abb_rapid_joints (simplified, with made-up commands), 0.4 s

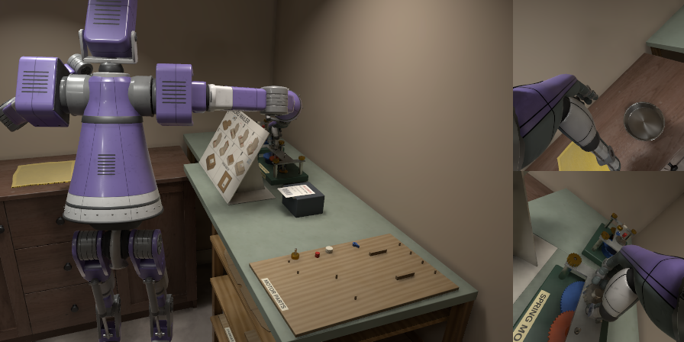R joints 82 82 -88 68 119 -37 -41, 455 -567 110, 3 -1 -100, 98 18 3, 33, tips 15 21 124, 24 69 126, 6 70 126, -10 43 56. L joints 68 42 -40 117 44 -99 47, 496 175 245, 0 0 -100, -100 0 0, 96, tips 15 12 123, 21 -106 124, 4 -106 125, -13 -107 122. Torso joints 514. Base. Camera -1258 -285 725, 91 -11 -39, -10 -99 4
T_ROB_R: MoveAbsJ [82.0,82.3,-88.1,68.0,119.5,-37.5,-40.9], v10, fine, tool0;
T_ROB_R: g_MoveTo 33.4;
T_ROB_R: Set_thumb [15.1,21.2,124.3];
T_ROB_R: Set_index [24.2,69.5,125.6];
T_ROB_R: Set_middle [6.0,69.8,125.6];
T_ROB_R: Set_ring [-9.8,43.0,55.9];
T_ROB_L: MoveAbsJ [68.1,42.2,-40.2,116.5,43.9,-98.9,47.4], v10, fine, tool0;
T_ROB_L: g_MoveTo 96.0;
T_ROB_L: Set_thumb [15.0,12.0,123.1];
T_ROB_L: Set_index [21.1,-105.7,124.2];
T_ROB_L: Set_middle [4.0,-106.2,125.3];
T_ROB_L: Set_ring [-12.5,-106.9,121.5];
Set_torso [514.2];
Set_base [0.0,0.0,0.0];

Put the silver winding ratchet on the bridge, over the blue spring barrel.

T_ROB_R: MoveAbsJ [82.0,82.3,-88.1,68.0,119.5,-37.4,-41.0], v10, fine, tool0;
T_ROB_R: g_MoveTo 44.5;
T_ROB_R: Set_thumb [15.0,15.3,124.3];
T_ROB_R: Set_index [24.1,75.2,125.7];
T_ROB_R: Set_middle [6.0,75.4,125.7];
T_ROB_R: Set_ring [-9.8,43.1,55.9];
Set_base [-0.2,-0.1,0.0];
